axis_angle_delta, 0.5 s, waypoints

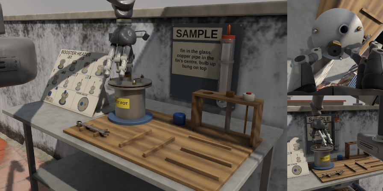R 640 250 210, -1 -2 -100, -88 -48 2, 61, tips 0 -44 176, 30 108 170, 0 40 178, -30 106 171. Base. Camera -30 -565 385, 67 70 -26, 72 -69 0

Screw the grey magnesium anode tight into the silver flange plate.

position: 0.0 0.0 0.3; gripper: 6.4; thumb: 0.0 -0.1 0.0; index: 0.0 1.6 -1.3; middle: 0.0 0.3 0.0; ring: 0.0 1.8 -1.3
base: 0.0 0.0 0.0
